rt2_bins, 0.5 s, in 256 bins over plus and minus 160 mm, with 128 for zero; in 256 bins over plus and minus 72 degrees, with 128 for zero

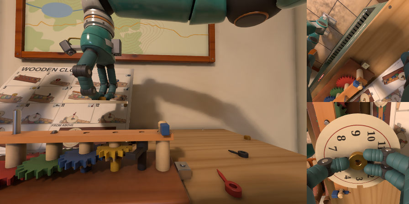R 427 97 131, 0 0 -100, 100 -2 0, 18, tips 0 -20 130, 12 15 131, -12 16 131. L 276 392 165, 0 1 -100, 81 59 1, 126, tips 0 75 146, 12 -74 147, -12 -74 147. Base. Camera 197 -6 123, 100 -6 2, -6 -100 0

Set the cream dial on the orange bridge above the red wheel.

0 124 166 129 127 128 129 248 128 128 128 128 128 128 128 128 128 128 128 128 128 128 128 0 128 128 128 128 128 128 128 128 128 128 128 128
